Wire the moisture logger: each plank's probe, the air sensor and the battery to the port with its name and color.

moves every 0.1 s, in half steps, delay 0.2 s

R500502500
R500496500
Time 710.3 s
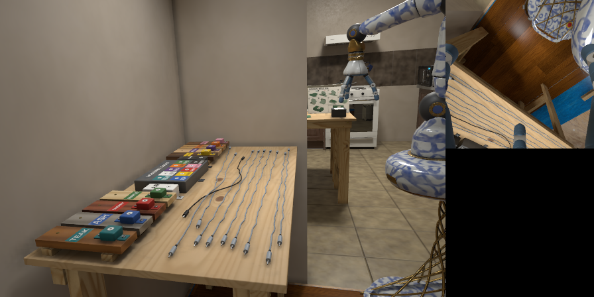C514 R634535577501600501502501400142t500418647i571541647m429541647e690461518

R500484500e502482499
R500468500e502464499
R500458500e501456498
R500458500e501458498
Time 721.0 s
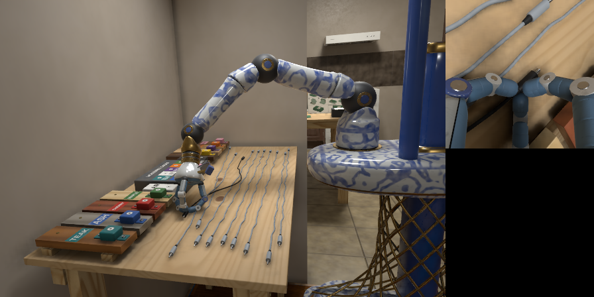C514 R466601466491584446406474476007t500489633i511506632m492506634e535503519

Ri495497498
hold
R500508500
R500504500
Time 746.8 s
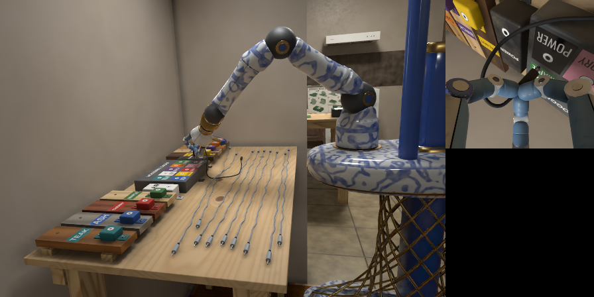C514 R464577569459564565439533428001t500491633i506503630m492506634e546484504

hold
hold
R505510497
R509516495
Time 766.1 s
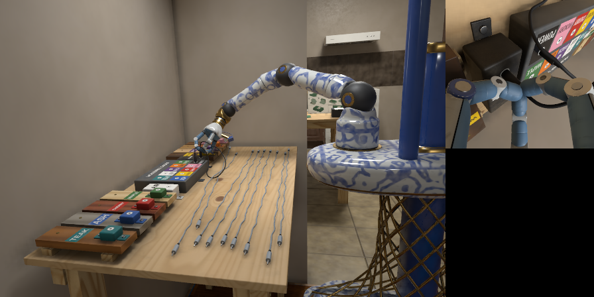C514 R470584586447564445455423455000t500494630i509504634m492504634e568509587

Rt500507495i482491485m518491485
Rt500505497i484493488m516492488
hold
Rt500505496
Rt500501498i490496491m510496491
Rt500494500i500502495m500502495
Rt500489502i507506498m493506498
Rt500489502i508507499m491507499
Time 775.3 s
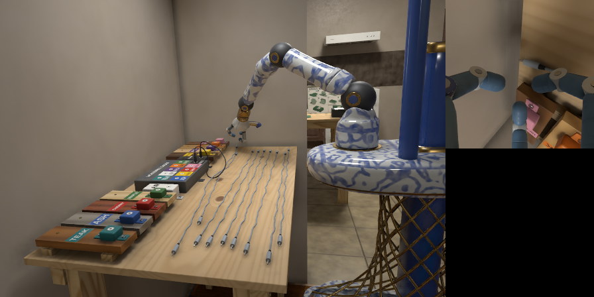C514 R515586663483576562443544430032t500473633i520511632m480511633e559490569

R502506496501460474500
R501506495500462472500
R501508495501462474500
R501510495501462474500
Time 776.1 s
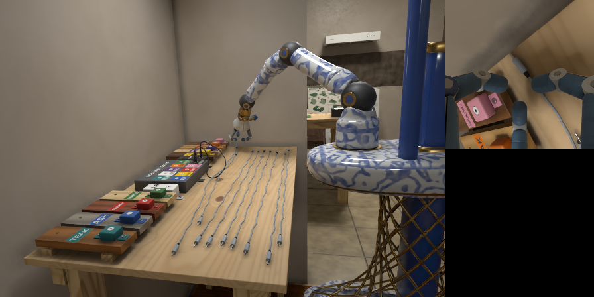C514 R515589660482582554513556418030t500477633i520511632m480511633e570490578

R502532499
R499522498
hold
hold
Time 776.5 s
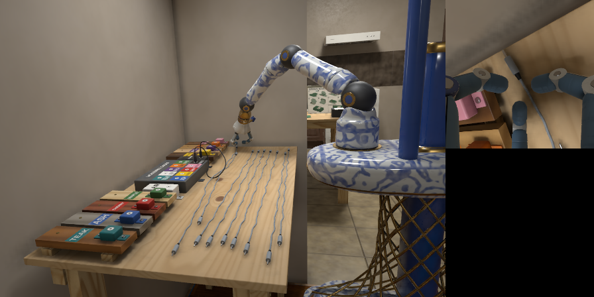C514 R516594660483584551527554420030t500477633i520511632m480511633e571493581

R494510510500506500500t500503500i498499500m502499500
R487518522500510500500t500504498i497498498m504498498
R485522525500512500500t500512494i486492491m515492491
R487520524500512500500t500500499i499500500m501500500
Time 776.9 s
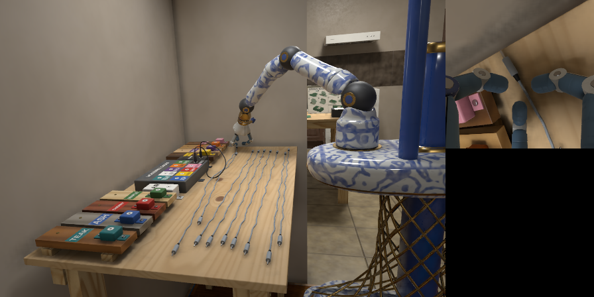C514 R515595661484584552525554420029t500478633i520511632m480511633e570494581

R491518520500508500500t500507496i490494494m510494493
R494518513503504501500t500496504i505503505m494503505
R497518507503502501500t500497503
R498516501
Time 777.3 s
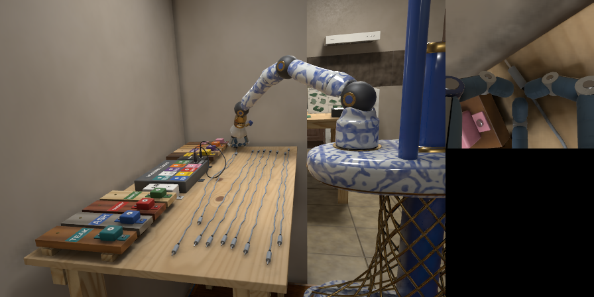C514 R512599666488584552519554418014t500484630i513507629m488507629e567503584

R500510500
hold
Rm498502501
Ri503503502
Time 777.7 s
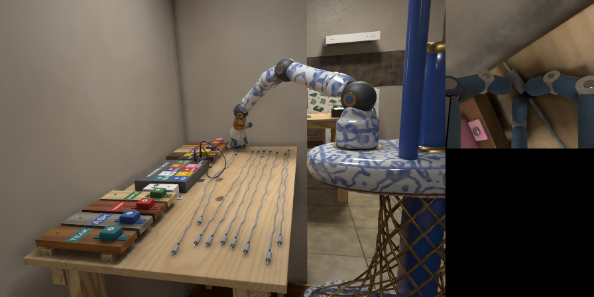C514 R512601666488584553518555418019t500481633i515508631m485508632e566505584

Rt500504500i500501502m501500501
Rt500506500i497499502m504499501
Ri497499501
Rt500505500i496499500m505498500
Rt500504500i495499500m505498500
Rt500499500i495499500m505498500
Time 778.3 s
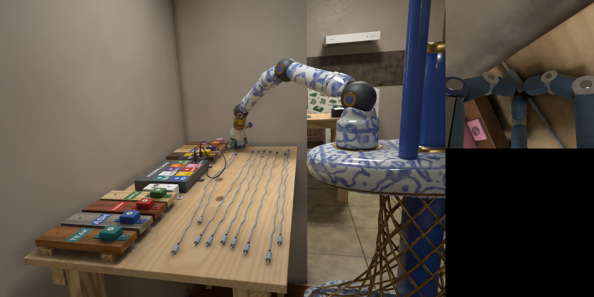C514 R512601666488584553518555418011t500487632i513506632m488506633e566505584

Ri500501500m505498500
Rt500501499i498499498m502499498
Rt500504498i495499496m504499496
Rt500505498i494498497
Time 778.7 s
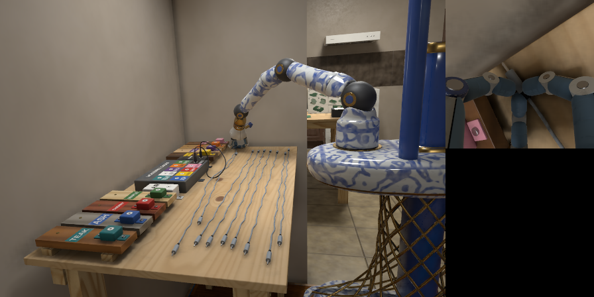C514 R512601666488584554518555418008t500486632i512505633m491504633e566505584

Rt500503499
Ri494498497m505498496
R498506501t500500501i495499498
R498500501
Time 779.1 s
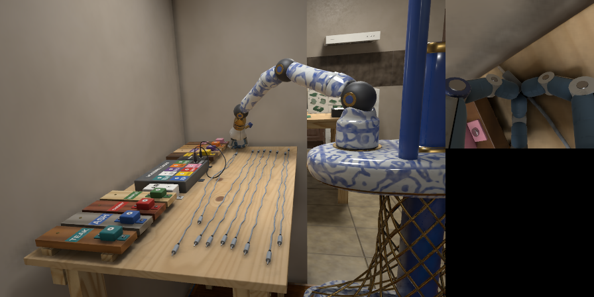C514 R512601666488584554518555418005t500490630i511505632m491504632e566505584

R500494500t500501501i494499497m506498496
R500488500
R500484500t500500501i496499498m505498497
R500480500t500502499i496498497
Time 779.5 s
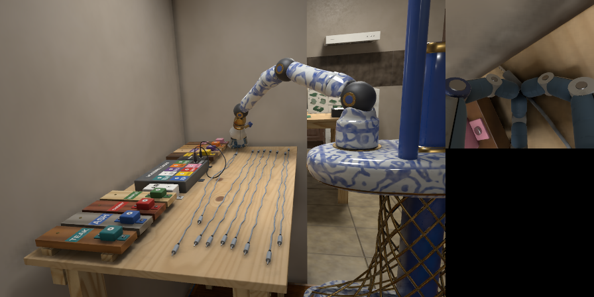C514 R512600667488584554518555418005t500490631i510505632m491504632e566505584

R500474500
R500468500i495498497
R502466499t500501500
R502480499
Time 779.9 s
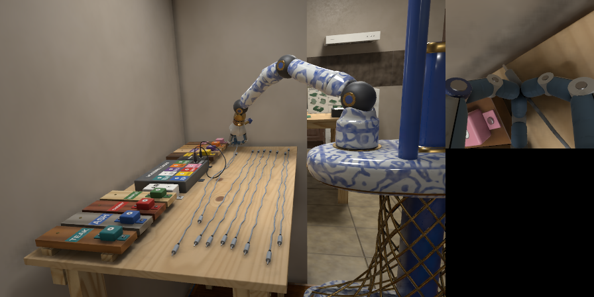C514 R512594667488584554518555418004t500491631i510505632m491504632e567502583

R500494500
hold
hold
hold
R497496499494508506500
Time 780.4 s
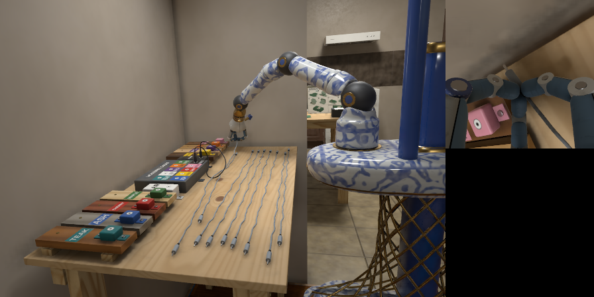C514 R512590667488584554518555418004t500491631i510505632m491504633e569499583

R495488499491518512500
R495480499486528520500
R493474500482536525500
R492474498479540527500t500501500m506498497
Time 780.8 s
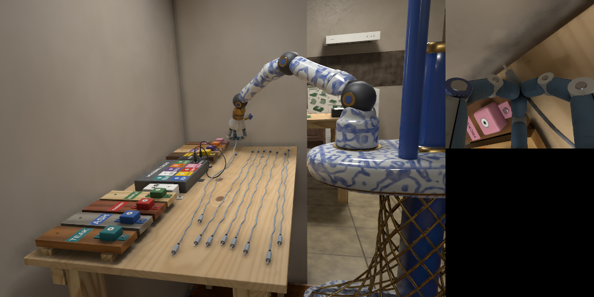C514 R511588666488585551507552415004t500491631i510505632m491504633e569499583

R492474498479540527500t500502499i494497496m506497496
R492472498480538526500m507497496
R490472499481538527500t500503499i493497495m507497495
R491472501480540528500
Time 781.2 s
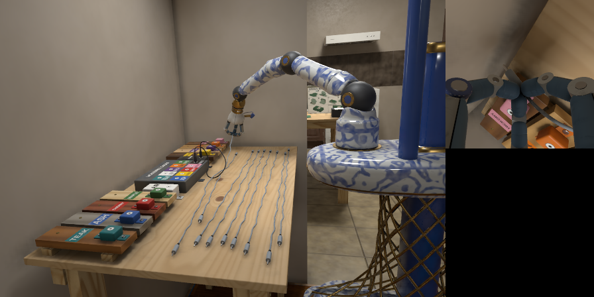C514 R509582666484589542471536411004t500491631i510505633m491504633e572498585

R493474500479540527500
R492474498479538527500i492497495m507497495
R492474498481538527500
R492472498481540527500
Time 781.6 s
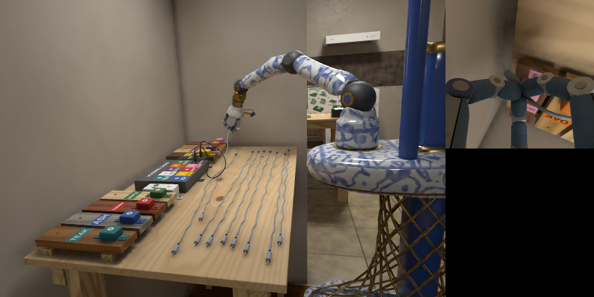C514 R507576665477591534440514421002t500493630i510504633m492504633e575498586

R491474496480538528500
R491474496480538528500
R492474498479538527500
R491474496480538526500
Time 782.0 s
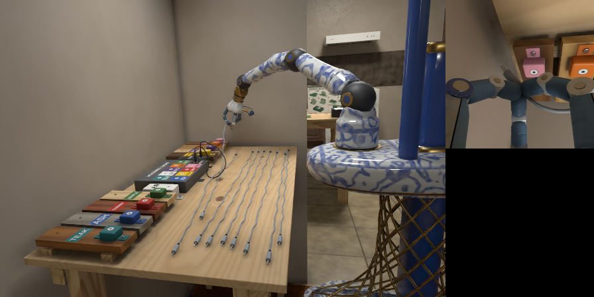C514 R505569665465589529417485446002t500493630i510504633m492504633e579495587

R492474498480540526500
R492476498479540527500
R489478497481538527500
R489478497483536526500
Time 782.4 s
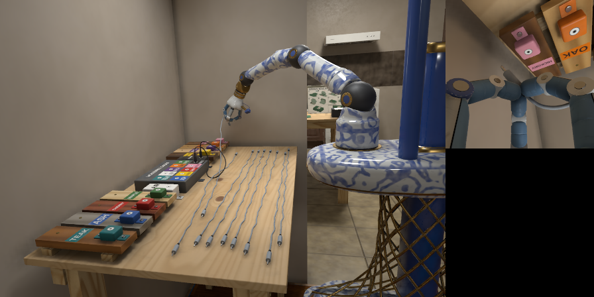C514 R503563664457586527411465472002t500493630i510504633m492504633e580492587

R489482497480536526500
R490486499482534525500
R488490500484532524500
R487496501484530521500
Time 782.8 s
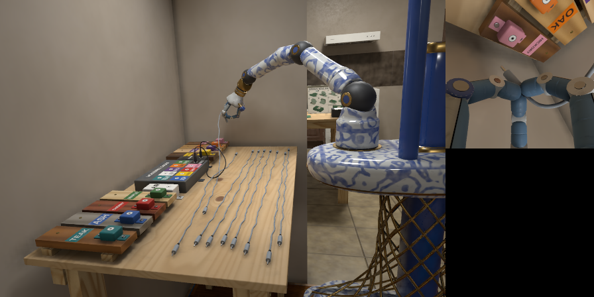C514 R500558664447580529418443507002t500493630i510504633m492504633e583488585

R483504503485526518500
R478524506489520513500
R476540510493514509500
R473552514
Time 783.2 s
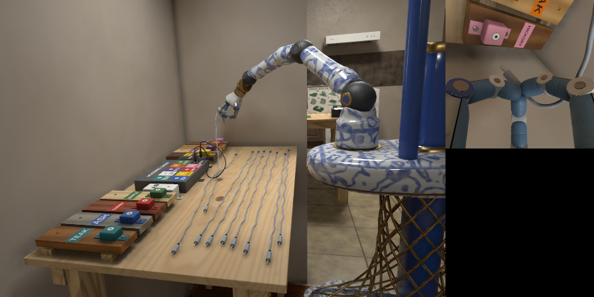C514 R496558664443576532429435527002t500493630i510504633m492504633e583488585

R473556514
R481550511501500502500
R488538507
R495520503
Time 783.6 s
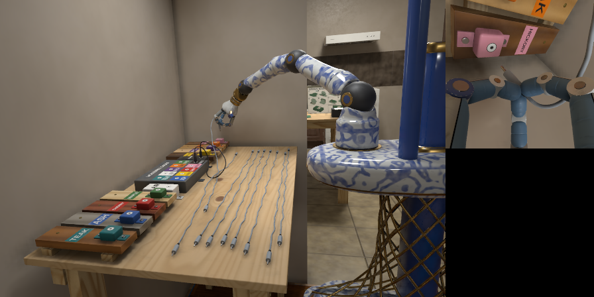C514 R491569667443575532431434531002t500493630i510504633m492504633e578497588

hold
hold
hold
hold
hold
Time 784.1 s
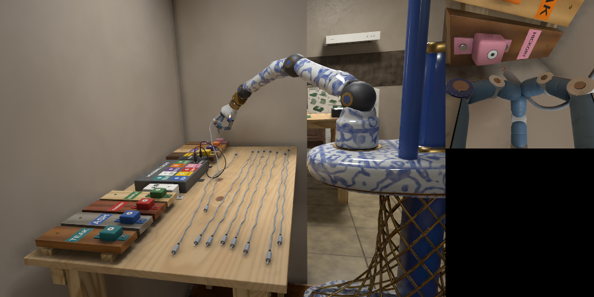C514 R489572668442575533432434531002t500493630i510504633m492504633e576501589

R505508497498504504500
R508514493496510505500
R509514492495510508500
R507514491495510508500
R503514498496506505500
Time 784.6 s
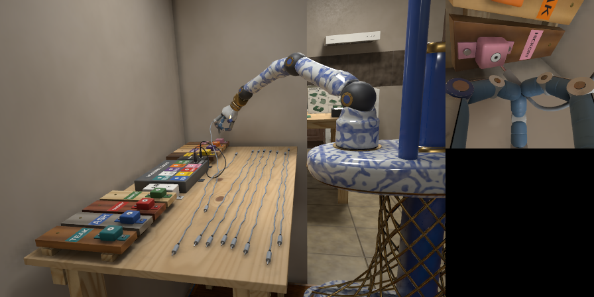C514 R490574667442574534435433535002t500493630i510504633m492504633e577500589

R499514503
R499514505
R499512505
R498510504
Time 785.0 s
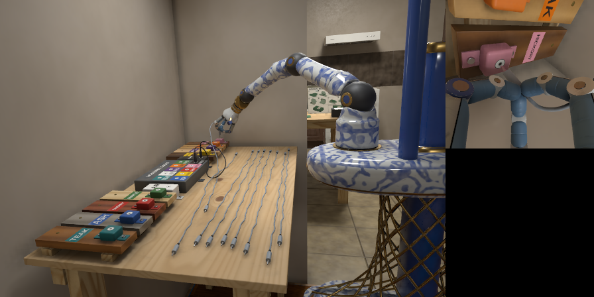C514 R491577667440573534439431539002t500493630i510504633m491504633e579501590

R498510504
R500510500
R502510499
hold
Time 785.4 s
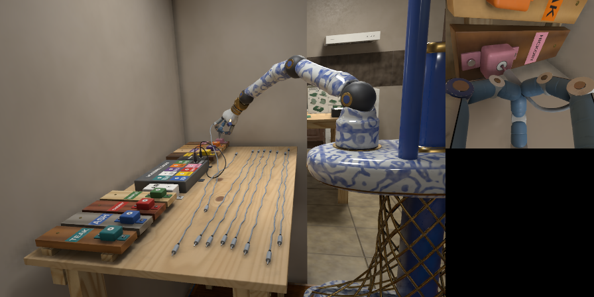C514 R491578667440573534439431539002t500493630i510504633m491504633e578502590

hold
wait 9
R500508500
R500512500t500504498i489495492m512494492
R500518500t500508495i484492487m516492487
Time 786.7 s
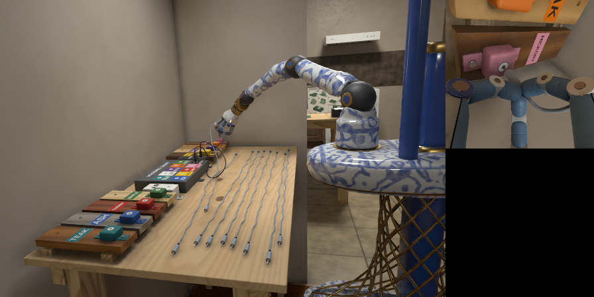C514 R491579667440573534439431539002t500493630i510504633m491504633e578503591

R500522500m517491486
R500524500t500508495i483491486
R500530500
R500532500
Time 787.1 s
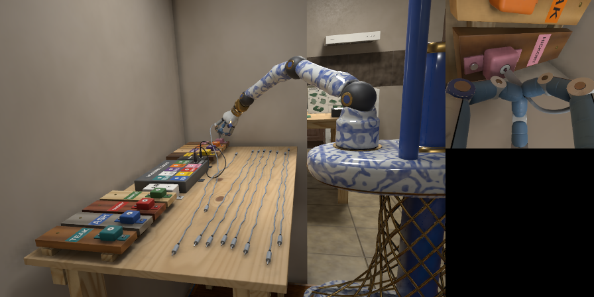C514 R491580667440572535439431539001t500495629i510505633m492505633e578503591

R500534500
R498534501
R499526503
R499520503
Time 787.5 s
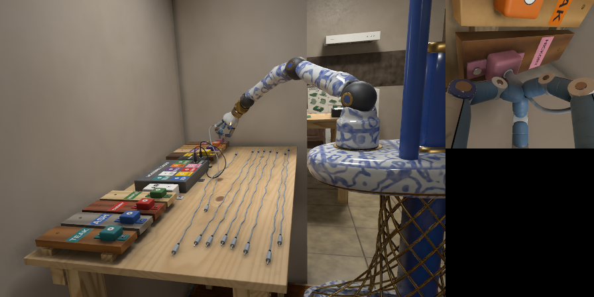C514 R491581667440572535439431538001t500496629i510506633m492506633e578504591

R499512503
R499508503
R499504503
R499502503
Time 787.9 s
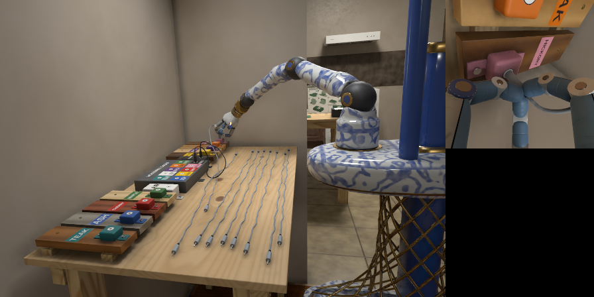C514 R491581667440572534439431539001t500495629i510506633m492505633e578504591

R499502503m517490485
hold
R502502503
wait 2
Rt500506496i484492487m515492487
Rt500498499i493497493m506497493
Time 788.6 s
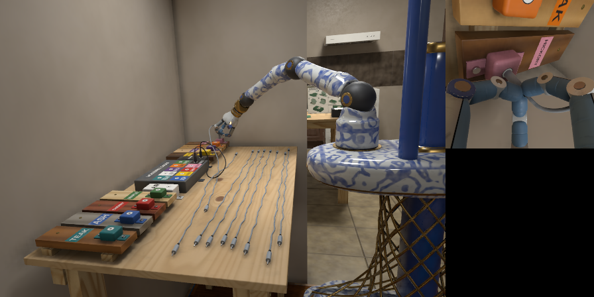C514 R491581667440573534439431539001t500495630i510505633m492504633e578504591

Rt500490502i503503498m496503498
Rt500487504i507505500m492505500
Rt500489503i507506500m490506501
Ri506506501m494504501
Ri502502500
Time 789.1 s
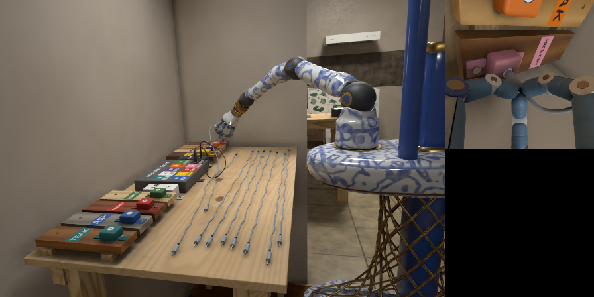C514 R491581667440573534439431539010t500486631i512506632m489506631e578504591

hold
R503496498i499499500
R509486495
R517474490
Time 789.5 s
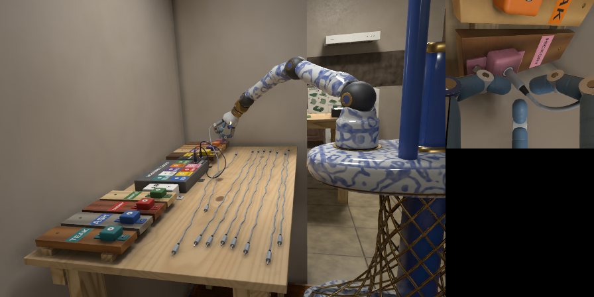C514 R491581667440573534439431539023t500481632i517510632m483510632e578504591

R526460485
R534444480t500497500i503502500m497502500
R540430476
R543426474501496497500t500497500
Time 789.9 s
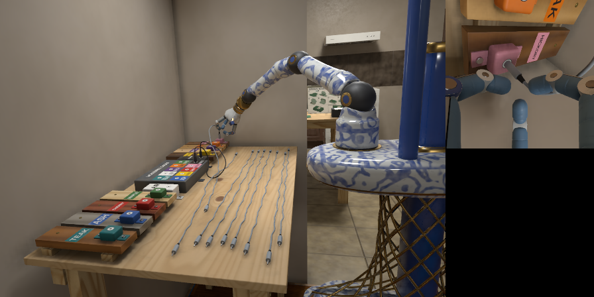C514 R494575665440573534439431539023t500480632i516510632m483510632e582497590

R539434472503492493500
R532452472506486487500i501500500
R522476475509478483500
R514498477510472478500
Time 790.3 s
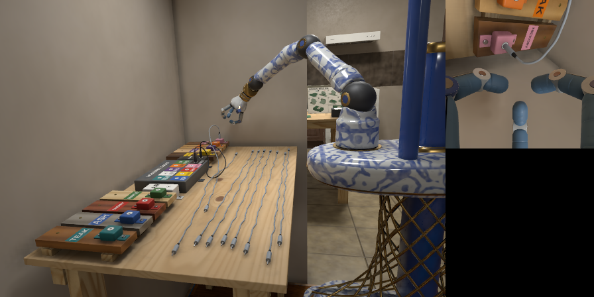C514 R503559660441573534437432536029t500477632i519512632m481512632e590482584

R510510478513468476500
R506516475514466473500
R505522476514466473500
R504528479516466472500
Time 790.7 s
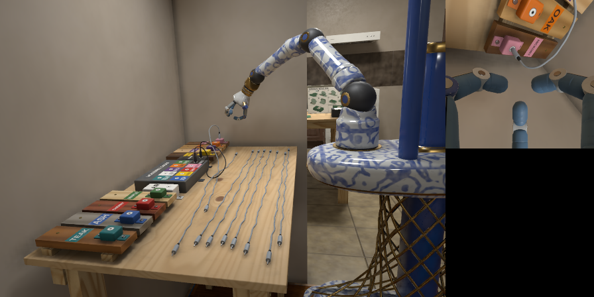C514 R507557654447580529420442513030t500477632i520511632m480512632e590477580

R503530477516464472500
R502530476515464470500
R502532476517464469500
R500532477518464471500
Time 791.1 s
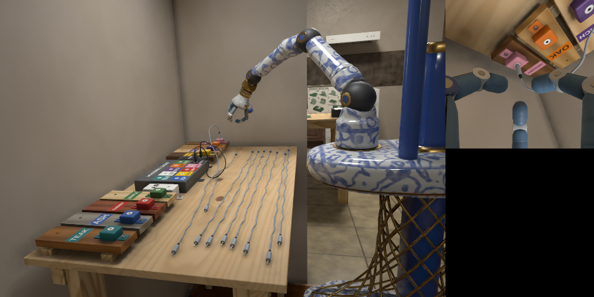C514 R508563649458587526409461484030t500477632i520511632m480512632e586478579

R501532478516464472500
R503532477516464472500
R502532476517464469500
R501532474517464469500
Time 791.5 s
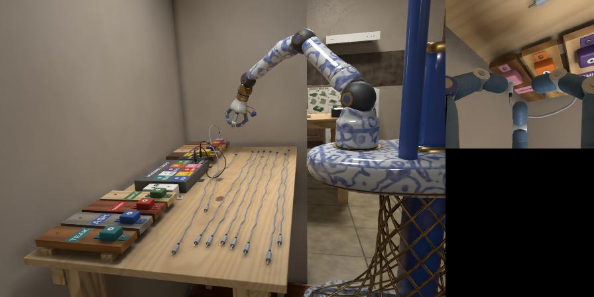C514 R509569644469591527411482459030t500477632i520511632m480512632e582479577

R500534477516464472500
R501536478516464472500
R503536477518464471500
R502536476518464471500
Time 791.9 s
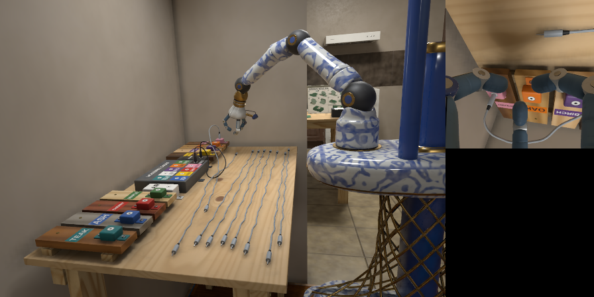C514 R510576639481593531425507434030t500477632i520511632m480512632e576479574

R502536476516464472500
R503538477516466472500
R501540478518466471500
R501540478517464469500
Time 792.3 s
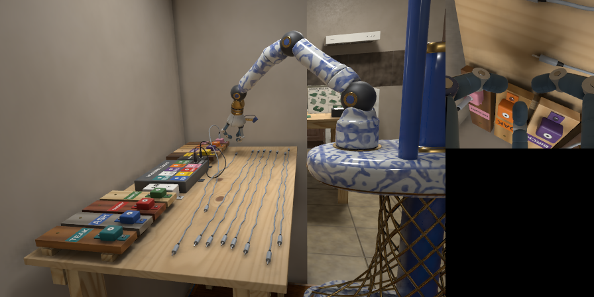C514 R510583634491592539450530419030t500477632i520511632m480512632e569481569

R503540477517464469500
R504536479515468475500
R501528483512476481500
R501520490507486489500
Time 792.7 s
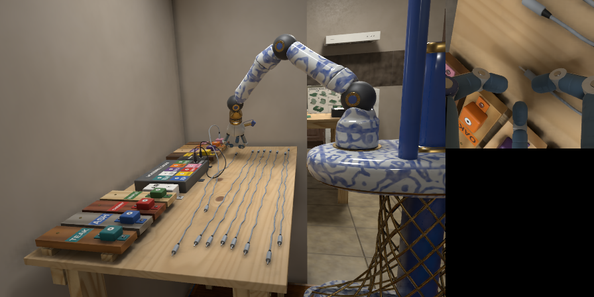C514 R511592630500587549482548414030t500477632i520511632m480512632e560484564

R501510497502494496500
hold
R500500500500500500500
R500502500
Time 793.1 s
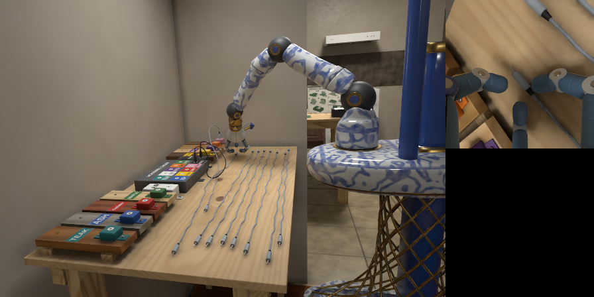C514 R511595628501584554497554416030t500477632i520511632m480512632e556486560

R498506501500506500500t500501500i499499500m501499500
R496512500499516498500t500507497i491495495m508495495
R493520500501522497500t500502500i498499500m501499500
R492524502502522499500t500504498i494497497m505497497
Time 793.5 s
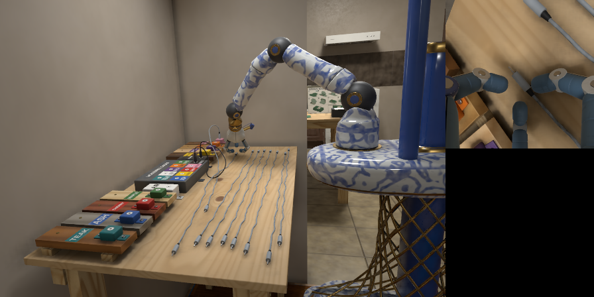C514 R511596628504584554493554416026t500479632i518510632m482510631e555488561

R495524503500518500500t500512493i485491489m515491489
R498522501t500501500i498499500m502499500
R498516501t500507497i491495495m509495495
Rt500493505i509506507m492505507
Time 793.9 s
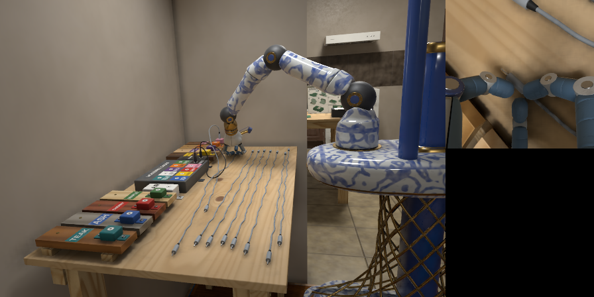C514 R510600628512584553483554418005t500487627i508504626m492505626e552493561

Ri510506507m491505507
Ri511507507m490506507
Ri509507507
Ri504504503
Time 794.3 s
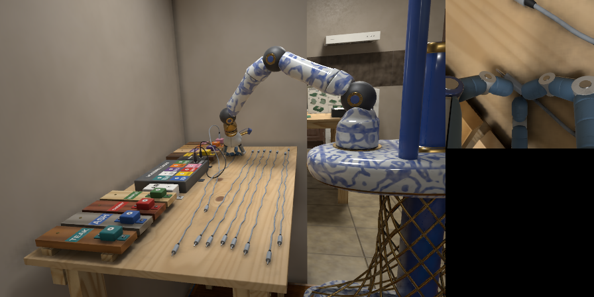C514 R510601628511584553483554418016t500482632i513506629m486507631e551494562

Rm497503502
Rm497503502
Rt500504500i499501501m501500501
Rt500505500i496499501m504499501
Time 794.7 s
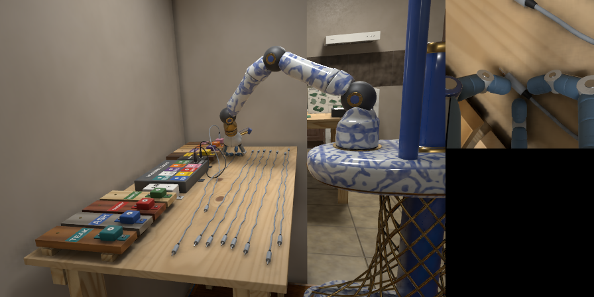C514 R510601628511584553483554418021t500481632i516508632m484508632e551494562

Rt500505500
Rt500504500i495498500m505498500
Rt500504500i495498500m505498500
Rt500504500i495498500m505498500
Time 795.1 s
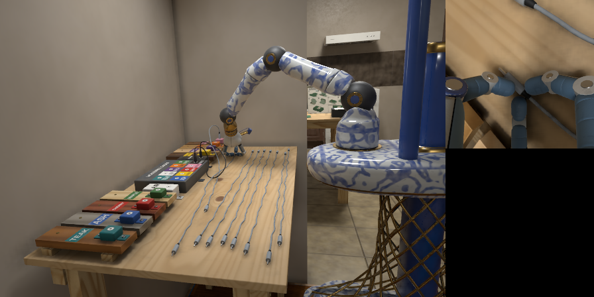C514 R510601628511584553483554418014t500486632i514507633m487507633e551494562

Rt500499500i495498500m505498500
Rt500499500i498499498m502499498
Rt500501499i495498496m505498496
Rt500503499
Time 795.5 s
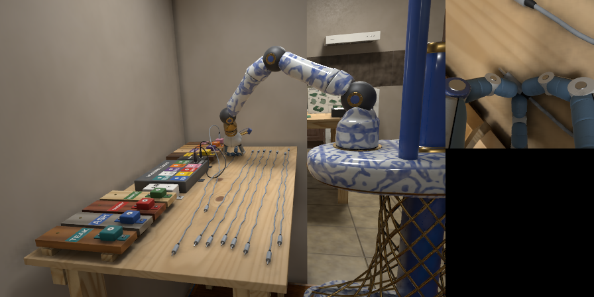C514 R510601628511584553483554418007t500488632i510505634m490505634e551494562

hold
hold
hold
R502500499
R502494499
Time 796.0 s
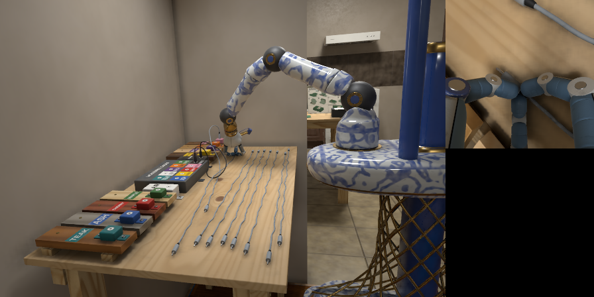C514 R510601628511584553483554418005t500490630i510505633m491505633e551494562

R500488500i495498496m505498496
R500484500i494498496
R500478500i494498495m506497495
R500472500t500500501i496499497m504499497
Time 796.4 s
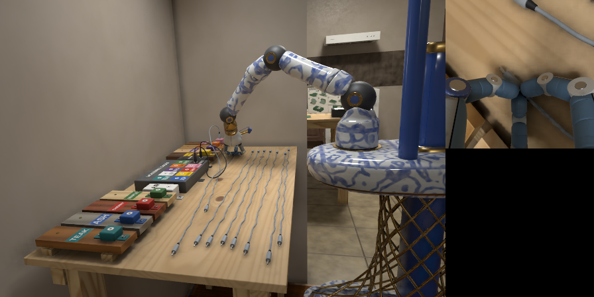C514 R510599628511584553483554418005t500490631i510505632m491504632e552493561

R500468500
R500466500t500501500i495498498m505499498
R500480500t500502499
Rm505498497
